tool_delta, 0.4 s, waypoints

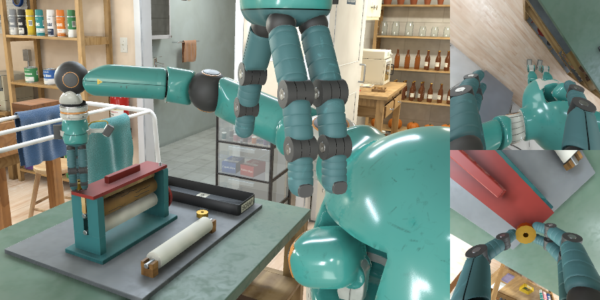R -329 364 1019, 0 100 -1, 29 -1 -96, 24, tips 0 -21 145, 12 20 146, -12 20 146. L 39 91 349, 0 100 0, -27 0 96, 126, tips 0 75 145, 12 -74 147, -12 -74 147. Base. Camera 1416, 0 27 96, 100 -1 0

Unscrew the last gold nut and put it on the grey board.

R499501500500500389485t500527487i500477491m500477491 L500500500
